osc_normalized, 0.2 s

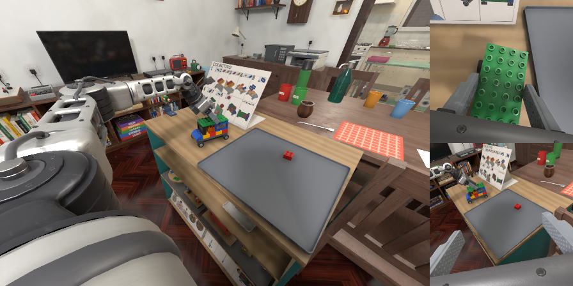R 340 -135 381, 51 77 -38, 85 -53 4, 110. L 534 524 110, 56 -16 -81, -29 -96 -1, 63. Base. Head 46 36. Camera 101 63 429, 56 58 -59, 72 -70 0

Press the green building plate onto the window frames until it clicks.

[0.000, 0.000, 0.000, 0.000, 0.000, 0.000, -1.00, 0.003, 0.013, -0.003, 0.000, 0.000, 0.000, 0.06, 0.000, 0.000, 0.000, 0.000, 0.000]
